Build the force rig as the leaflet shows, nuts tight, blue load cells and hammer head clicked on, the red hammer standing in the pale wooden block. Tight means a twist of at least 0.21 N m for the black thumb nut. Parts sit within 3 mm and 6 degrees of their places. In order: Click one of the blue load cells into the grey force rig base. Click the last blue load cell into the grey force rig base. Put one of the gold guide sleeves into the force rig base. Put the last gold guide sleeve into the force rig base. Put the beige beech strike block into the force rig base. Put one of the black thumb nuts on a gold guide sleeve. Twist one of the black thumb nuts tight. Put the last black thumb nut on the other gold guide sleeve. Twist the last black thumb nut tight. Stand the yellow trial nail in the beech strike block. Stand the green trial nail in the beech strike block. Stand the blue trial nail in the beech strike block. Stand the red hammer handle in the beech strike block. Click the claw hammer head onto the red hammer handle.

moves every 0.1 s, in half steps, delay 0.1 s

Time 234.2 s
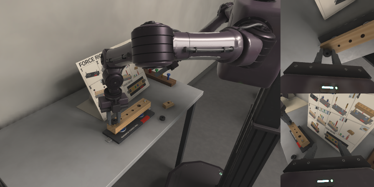C534 R525635501420558482477500597070e632567565 L480653418500600500596500528028e510545362

L504498498500608500500e498506506
L504498498500608500500
L504498498500608500500
L504498498500584500500
L504498498500540500500
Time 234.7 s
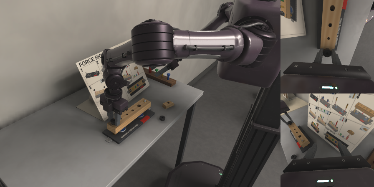C534 R525635501420558482477500597070e632567565 L480653418500600500574500432028e510544362

L502498498500510500500
hold
L502498498500500500500
hold
hold
L502498498500500500512
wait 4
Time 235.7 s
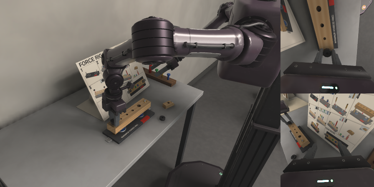C534 R525635501420558482478500597070e632567565 L480653418500600500560500420028e510543363

hold
L502500500500476500500
L502500500500432500500
L502498500500404500500
L502498498500394500500
